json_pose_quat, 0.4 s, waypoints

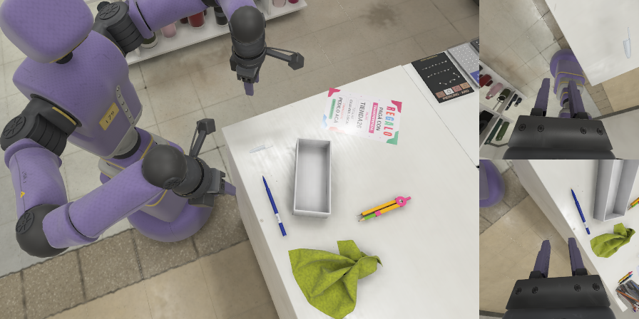R 450 -99 101, 30 23 -93, 88 30 36, 28. L 397 169 76, 3 2 -100, 8 -100 -2, 28. Camera 589 -245 693, -21 34 -92, 91 42 -5
{"right": {"position": [0.450, -0.099, 0.101], "rotation": [0.057, 0.561, 0.805, 0.184], "gripper": 0.028}, "left": {"position": [0.397, 0.169, 0.076], "rotation": [0.008, -0.999, -0.040, -0.016], "gripper": 0.028}}

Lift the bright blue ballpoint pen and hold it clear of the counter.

{"right": {"position": [0.474, -0.092, 0.099], "rotation": [0.076, 0.729, 0.634, 0.246]}, "left": {"position": [0.400, 0.162, 0.076], "rotation": [0.008, -0.998, -0.057, -0.024]}}
